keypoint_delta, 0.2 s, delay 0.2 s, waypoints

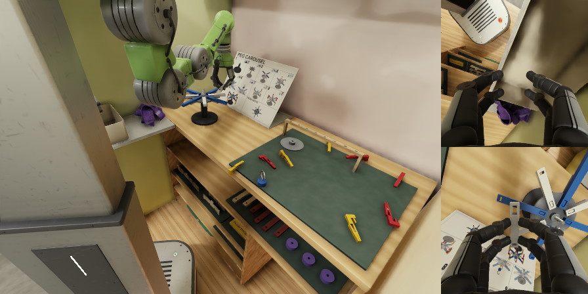R 11 367 975, 0 100 -1, -95 0 31, 9, tips 18 -12 145, 18 13 145, -18 12 145, -18 -13 145. L -522 402 769, 5 99 10, -88 0 48, 38, tips 18 27 147, 18 -27 147, -18 -27 147, -18 27 147. Base. Camera 558, 0 60 80, 100 0 0

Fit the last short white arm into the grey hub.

R426493583492501511507501493t500520490i500469482m500470483r500529485 L500500500t500500500i500500500m500500500r500500500 B500500500
